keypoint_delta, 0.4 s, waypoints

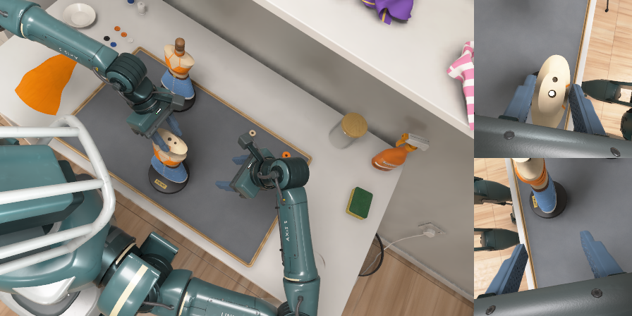R 130 796 274, -43 86 26, 53 1 85, 66. L -18 786 348, 43 86 -27, -52 0 -85, 42. Base. Camera 1074, 17 92 36, 98 -18 0

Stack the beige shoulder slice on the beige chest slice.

R499499500501501500502501500 L500509500503501504497501496 B500500500
